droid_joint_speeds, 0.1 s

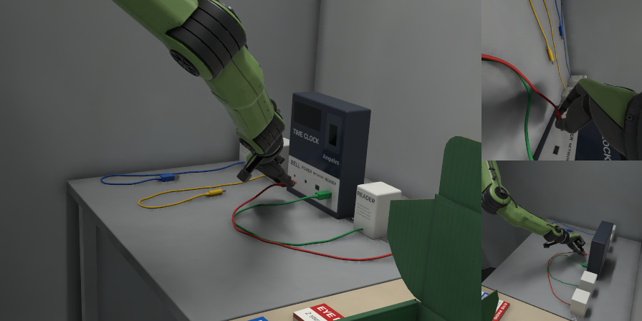R joints -27 54 74 4 -2, 367 -583 53, 39 -62 -69, 84 54 -1, 2, tips 12 34 124, 17 56 126, 7 45 64, -10 42 56. Torso joints 827. Base. Camera -937 -513 484, 96 1 -29, 3 -100 4

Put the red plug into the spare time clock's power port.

[0.09, -0.05, -0.12, 0.06, -0.09, 1.00, 0.000, 0.000, 0.000, 0.000, 0.000, 0.000, 0.000, 0.000, 0.000, 0.000, 0.000, 0.000, 0.000, 0.000, 0.000, 0.00]
